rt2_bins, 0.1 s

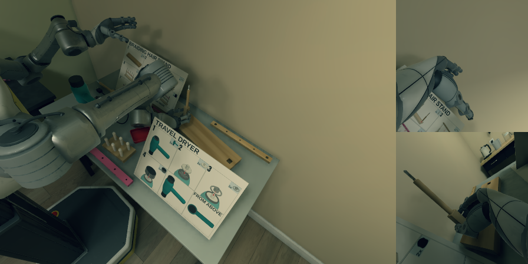R 671 -128 107, 98 2 -20, 3 -100 5, 24, tips 15 29 134, 26 70 135, 7 69 135, -11 46 60. L 603 156 430, 61 -79 3, -78 -61 -13, 104, tips 9 10 133, 25 -112 135, 7 -113 135, -11 -113 131. Base. Camera 121 -585 861, 52 34 -78, 66 -75 11

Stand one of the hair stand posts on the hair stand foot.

0 128 128 128 128 128 128 160 128 129 128 128 128 128 128 128 128 128 129 129 128 128 128 128 128 128 0 128 128 128 128 128 128 128 128 128 128 128 128 128 128 128
